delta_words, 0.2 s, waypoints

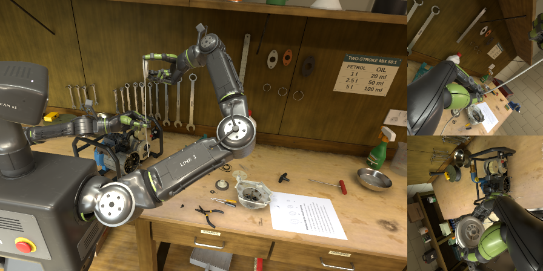R -165 221 806, -99 1 -11, -5 83 56, 61, tips 15 6 124, 24 82 125, 6 83 125, -10 43 56, -22 41 51. L -183 437 812, 93 8 -36, -37 15 -92, 0, tips 15 -42 126, 24 -50 126, 7 -49 126, -10 -41 58, -22 -41 52. Camera 770, 3 50 86, 100 -7 0

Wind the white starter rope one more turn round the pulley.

R right 0 close 15t501522498i499491499m500489498r500499500l500500500 L left 9 up 10 away 40 tipaway 10 tipleft 1t501487496i498507498m499504498r500499499l501500500
